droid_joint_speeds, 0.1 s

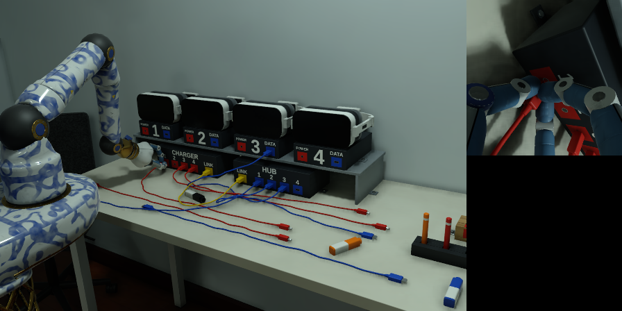R joints -12 60 13 110 26 -53 43, 646 160 33, 85 1 -52, 27 -86 43, 3, tips 0 -12 145, 2 1 141, -11 7 146. Torso joints 574. Base. Camera -526 -1036 612, 76 56 -33, 58 -81 -6

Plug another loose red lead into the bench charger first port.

[0.00, 0.01, -0.01, -0.07, 0.01, 0.06, -0.03, 1.00, 0.000, 0.000, 0.000, 0.000, 0.000, 0.000, 0.000, 0.000, 0.000, 0.000, 0.000, 0.000, 0.00]
